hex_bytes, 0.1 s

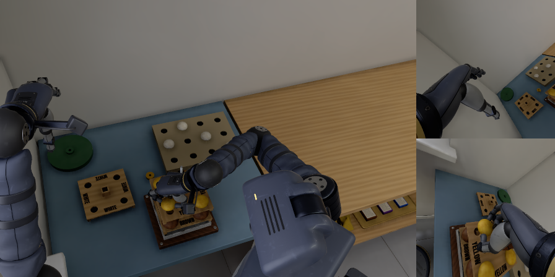R -47 1030 602, -1 100 1, -96 -1 29, 23, tips 17 21 106, 17 72 107, 6 45 62, -10 43 56, -22 41 51. L -272 605 541, -4 94 33, 10 34 -94, 96, tips 15 12 123, 21 -106 124, 4 -106 125, -13 -107 122, -28 -104 102. Base. Camera 1199, 5 77 64, 100 -7 0

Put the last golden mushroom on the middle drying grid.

7FF802816800800800EBB800800800800800800800800800800800800800800800800800800800800800000800800800800800800800800800800800800800800800800800800
